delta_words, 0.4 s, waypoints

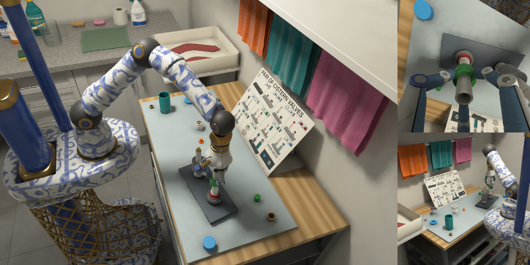R 64 803 604, -2 100 -2, -21 2 98, 33, tips 0 -24 146, 22 13 146, -20 12 146. Base. Camera 1815, 0 70 72, 100 0 0

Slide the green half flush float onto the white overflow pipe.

R down 42 tipaway 0 close 15t500509496i487493494m512493494 B500500500
